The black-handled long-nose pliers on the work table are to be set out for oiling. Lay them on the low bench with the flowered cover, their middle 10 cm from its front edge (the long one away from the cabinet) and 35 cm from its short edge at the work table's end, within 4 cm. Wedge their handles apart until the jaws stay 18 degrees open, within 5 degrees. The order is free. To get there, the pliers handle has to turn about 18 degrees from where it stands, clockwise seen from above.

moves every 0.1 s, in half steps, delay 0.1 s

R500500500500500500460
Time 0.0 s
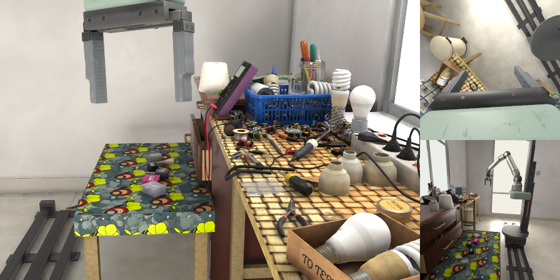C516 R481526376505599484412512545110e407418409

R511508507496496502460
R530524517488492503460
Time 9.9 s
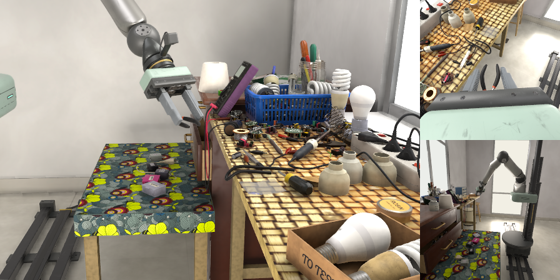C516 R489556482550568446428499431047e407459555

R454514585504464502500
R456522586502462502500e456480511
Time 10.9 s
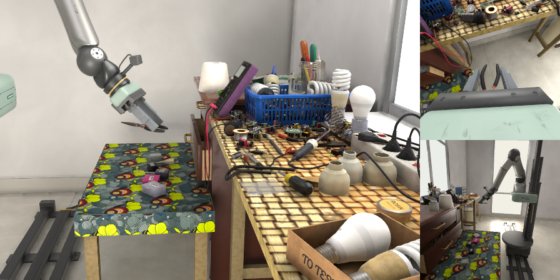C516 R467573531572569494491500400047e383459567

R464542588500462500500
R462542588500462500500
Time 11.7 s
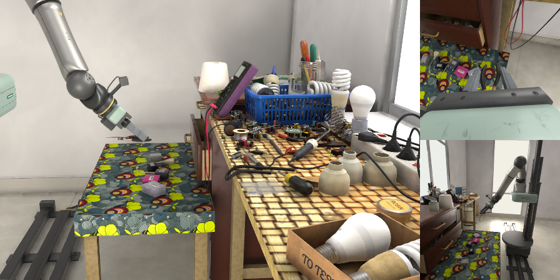C516 R450591571563570534548500412047e369475576

R462542588502462500500
R462542588502462500500
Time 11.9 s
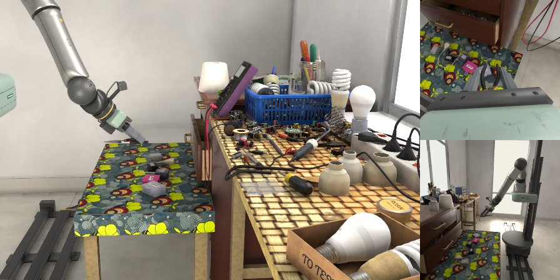C516 R446596581558570543560500420047e368478577

R462542586502462500500
R462542586502462498500
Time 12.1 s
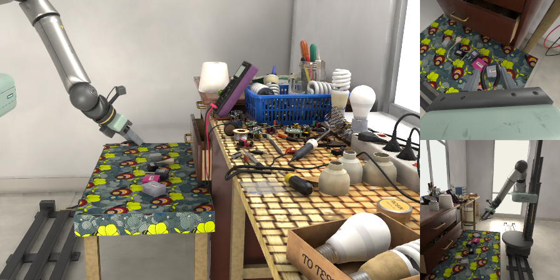C516 R440602593549569553574501432047e366485578

R464544585502462498500
R466544585502462500500
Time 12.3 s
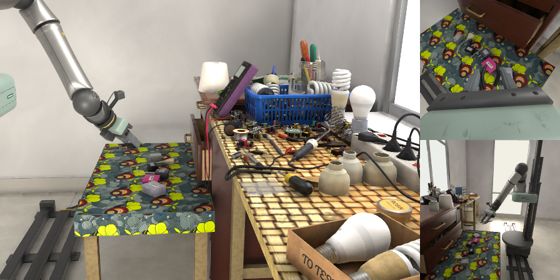C516 R436607602541568561583500444047e365491579

R468544585502464500500
R466544585502464498500
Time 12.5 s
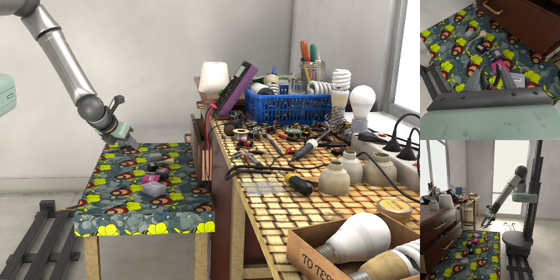C516 R433612612532568566590501456047e366496579

R466544585504462498500
R468546585504462500500
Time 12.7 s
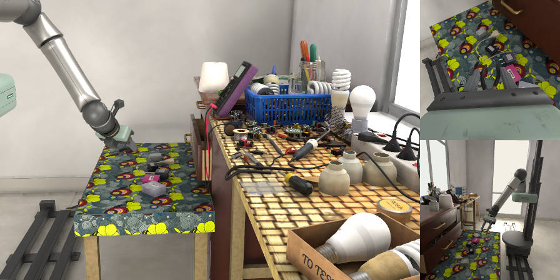C516 R429617622522567571595501470047e367502579

R468546583502462500500
R469546581502462498500
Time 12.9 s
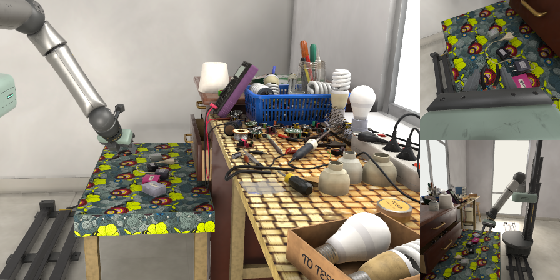C516 R425623631511566574599501484047e369508579

R471548581504464498500
R469552579504466500500e544570481
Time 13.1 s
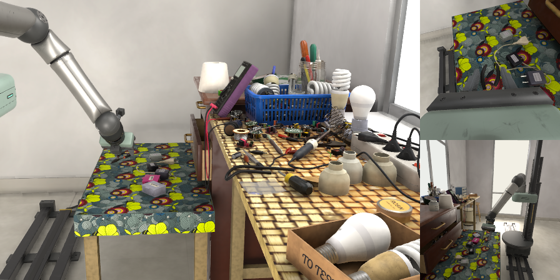C516 R422628640501565576600500498047e372516577

R477554560502476500500e541568478
R488554535502490500500e525560477
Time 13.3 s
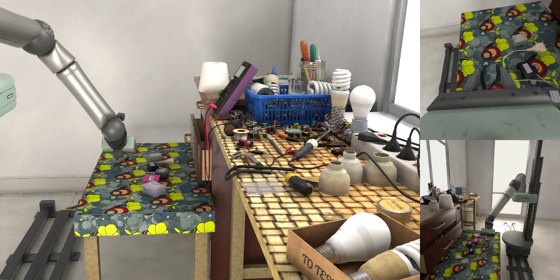C516 R419633646494564576600500507047e375520576

R492538513
R500514504
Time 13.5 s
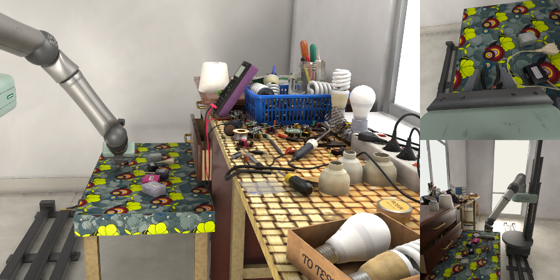C516 R418638649492564576600501510047e378527574

hold
hold
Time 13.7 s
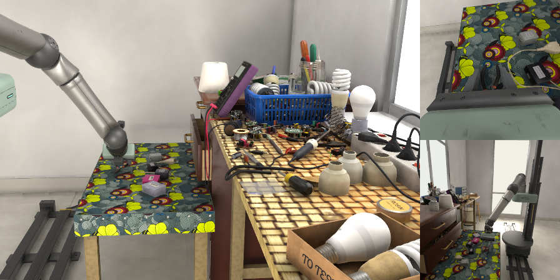C516 R418639650493564576600501509047e379529573

hold
hold
R500514500
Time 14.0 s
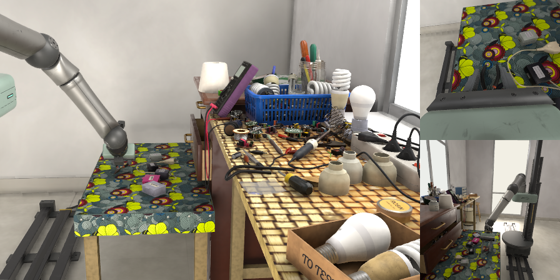C516 R418639650493564576600501509047e379529573

R500528500
R500526498
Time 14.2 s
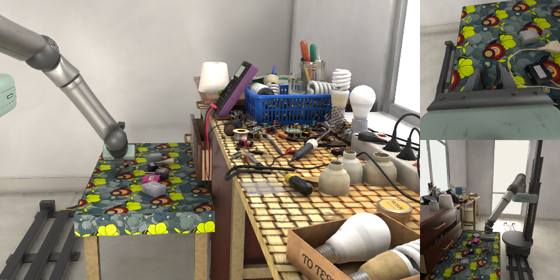C516 R418642650493564576600501509047e379532571

R502516498
hold
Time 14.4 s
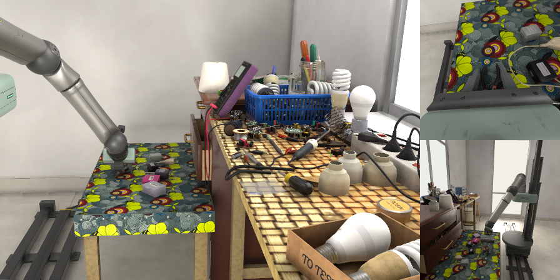C516 R418644649493564576600501509047e380534571

R500502500
hold
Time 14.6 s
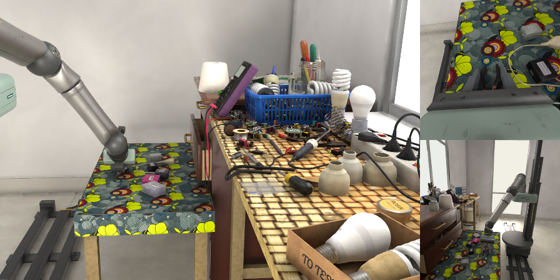C516 R418644649493564577600500509047e380534570

hold
R500502500500500500510
R500502500500500500509
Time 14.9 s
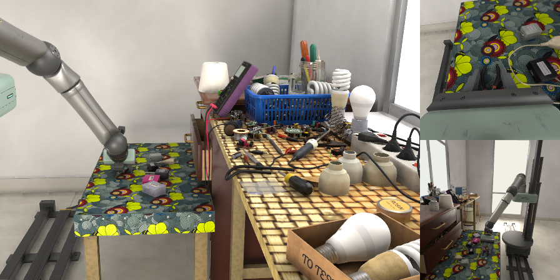C516 R418644649493564577600500509051e380534570

hold
hold
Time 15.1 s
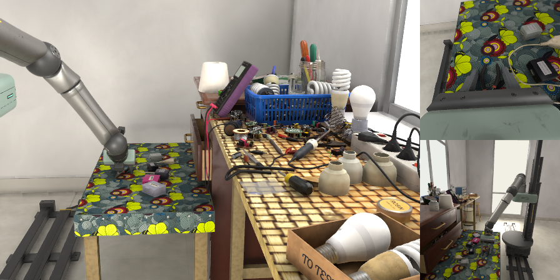C516 R418645649493564577600500509056e380534570

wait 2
R498486500
R498472500
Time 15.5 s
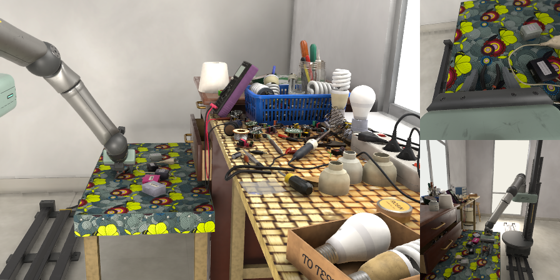C516 R418643649493564577600500509056e380533571

R500478502
hold
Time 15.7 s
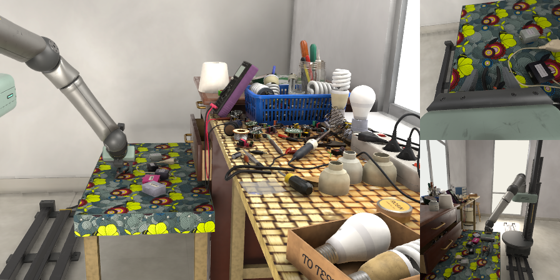C516 R418641650493564577600500509056e379530572

hold
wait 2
R500500500500510500460
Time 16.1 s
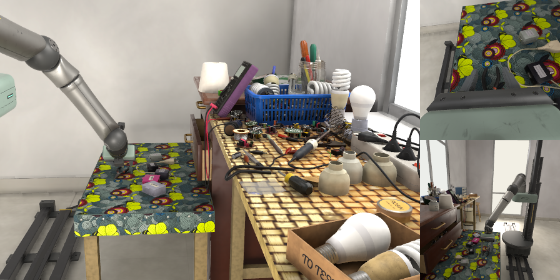C516 R418641650493564577600500509056e379530572

R502500498498520500460
R502500500498526500460
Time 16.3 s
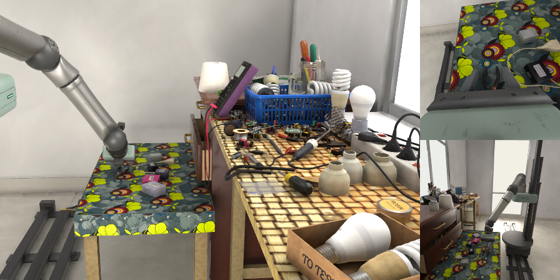C516 R418641649497564577600500504030e377529573

R502500500500526500484
R500500500
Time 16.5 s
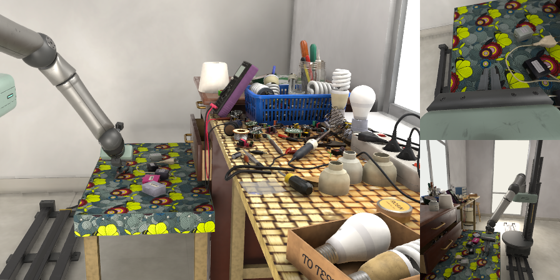C516 R418641649505564576600500494000e374528574

R498500500500504500500
hold
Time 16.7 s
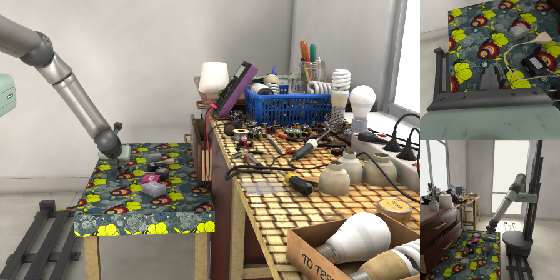C516 R418641649507564576600500490000e374528574

hold
R500508500
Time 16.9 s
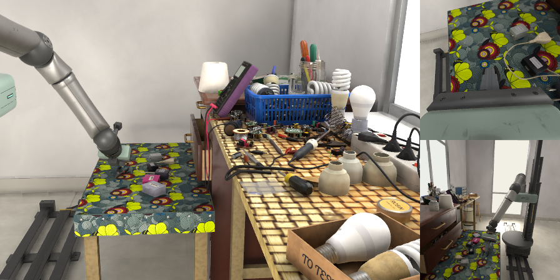C516 R418641649508564576599500490000e374527574

R500516500
R500518500
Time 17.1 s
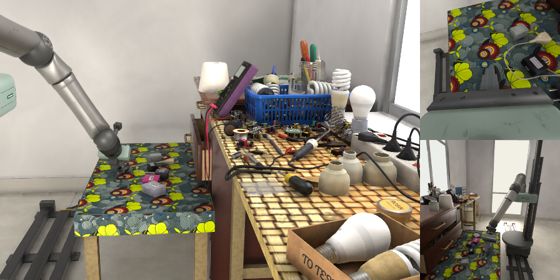C516 R418642649508564576599500490000e374529574

R500512500
R500506500
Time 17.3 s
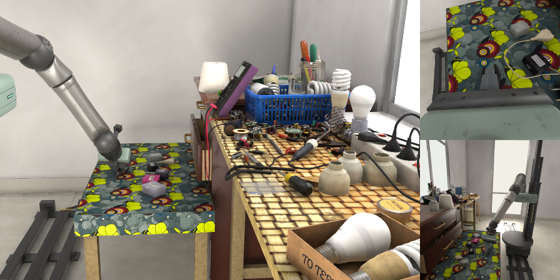C516 R418644650508564576599500490000e374531573

hold
R500500500
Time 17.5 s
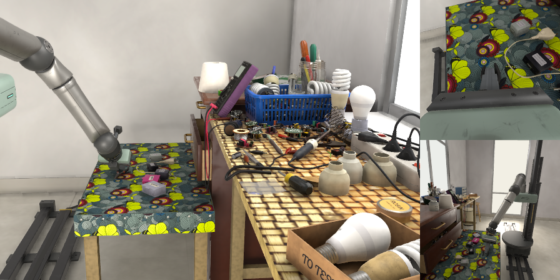C516 R418644649508564576599500490000e375531573

hold
R500500500500500500512
hold
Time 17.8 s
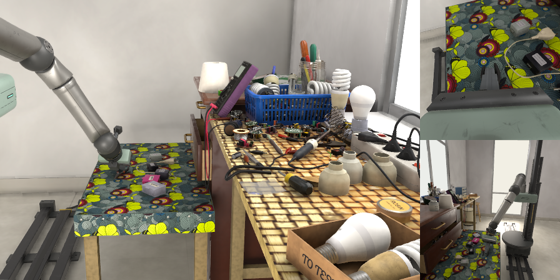C516 R418644649508564576599500490000e375531573

hold
hold
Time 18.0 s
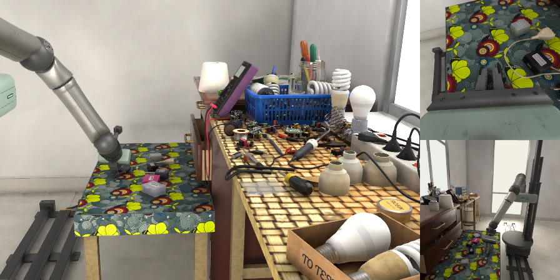C516 R418644649508564576599500490012e375531573

hold
hold
R500500500500500500508
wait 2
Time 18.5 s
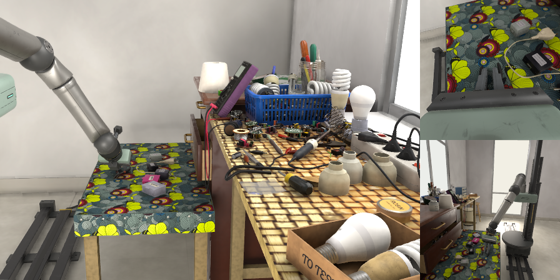C516 R418644649508564576599500490012e375531573

hold
hold
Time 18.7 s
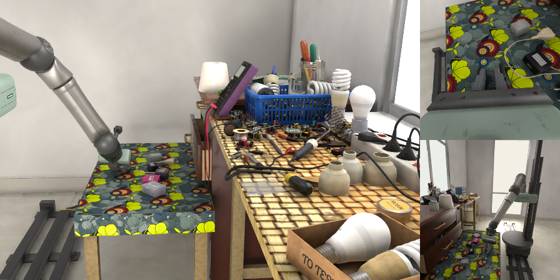C516 R418644649508564576599500490020e375531573

hold
R500500500500500500504
hold
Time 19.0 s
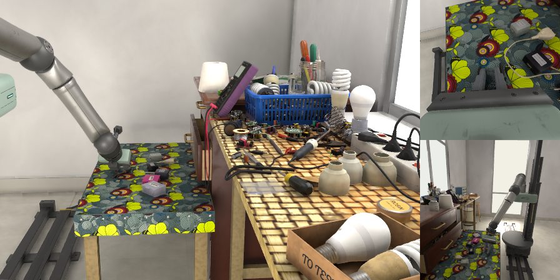C516 R418644649508564576599500490024e375531573

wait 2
R500498500500500500494
R500492500
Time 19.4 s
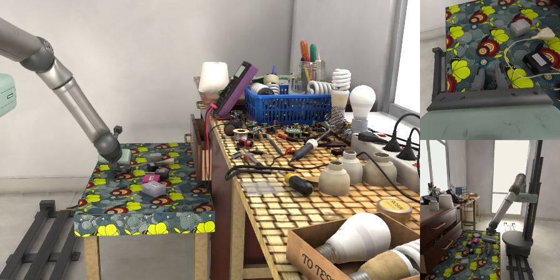C516 R418644649508564576599500490024e375531573

R500480500
R500474500
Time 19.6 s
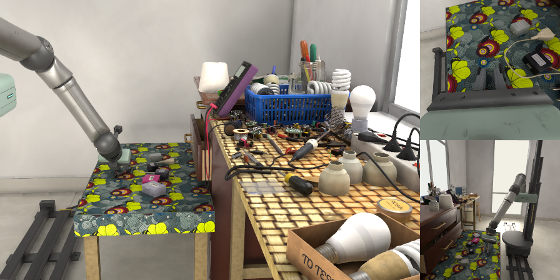C516 R418643649508564576599500490018e374530573

R500482500
R500494500
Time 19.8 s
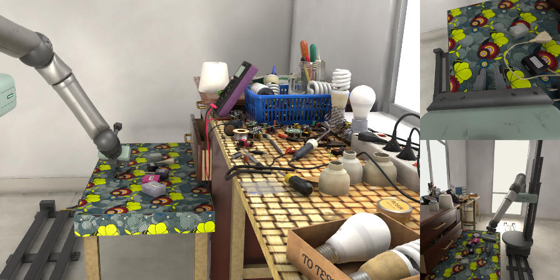C516 R418640649508564576599500490018e374527574

hold
hold
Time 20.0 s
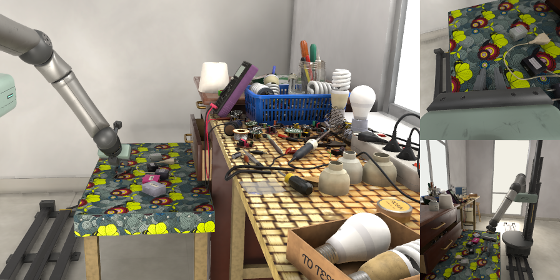C516 R418640649508564576599500490018e373526575

R498486478500500500540
R495470451500500500540
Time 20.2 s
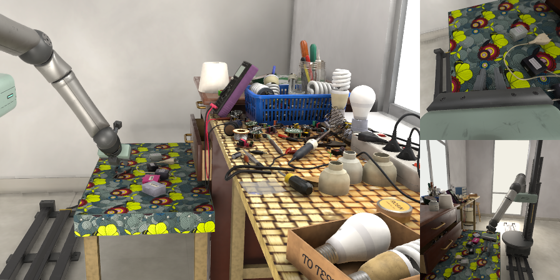C516 R418639649508564576599500490018e373526575

R494456433500500500540
R493450423500500500540
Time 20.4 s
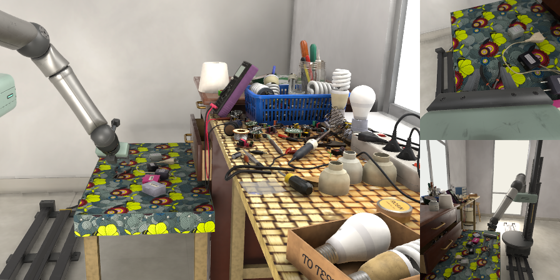C516 R417635642508564576599500490058e371522576

R492452425500500500540
R493460439500500500524
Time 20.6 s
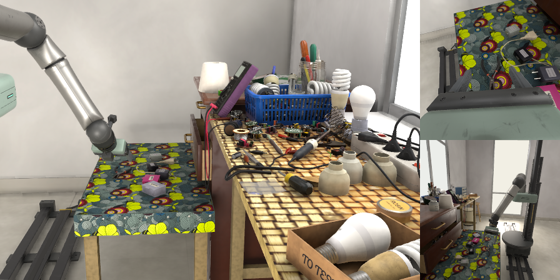C516 R416629633508564576599500490097e368515578

R496478465
hold
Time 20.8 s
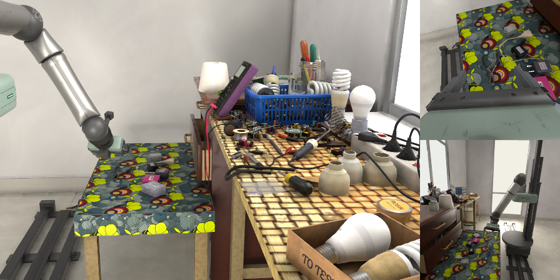C516 R416625627508564576599500489110e367510579

hold
hold
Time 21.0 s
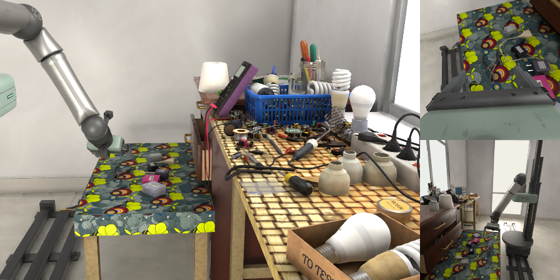C516 R416625627508564576599500490110e366509579

hold
hold
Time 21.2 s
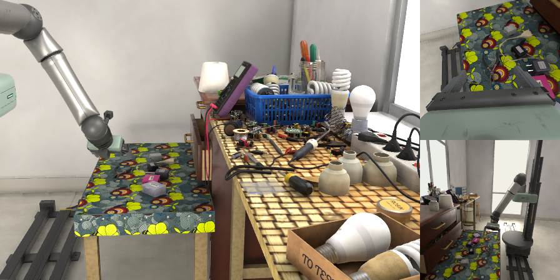C516 R416625627508564576599500490110e366509579

hold
hold
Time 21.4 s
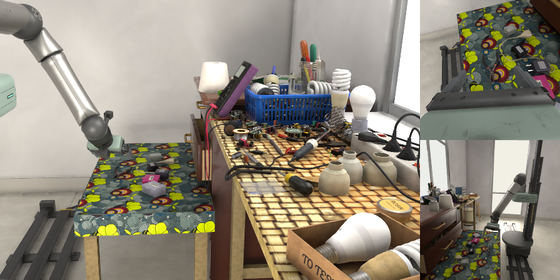C516 R416625627508564576599500490110e366509579

hold
hold
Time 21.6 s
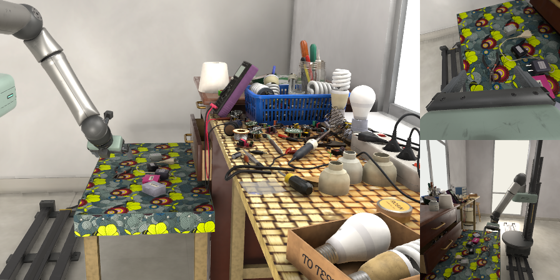C516 R416625627508564576599500490110e366509579

done
